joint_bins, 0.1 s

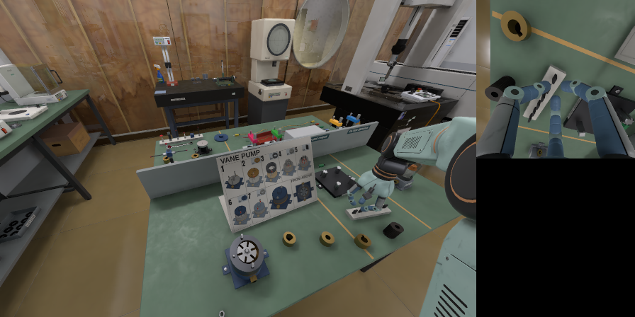R joints 32 18 93 7 60 -43, 416 -260 73, 0 0 -100, 99 14 0, 20, tips 0 -18 147, 16 9 147, -15 9 146. Torso joints 158. Base. Camera 68 207 571, 79 -3 -62, -3 -100 0

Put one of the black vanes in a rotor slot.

128 128 128 128 128 128 36 128 128 128 128 128 128 128 128 128 128 128 128 128
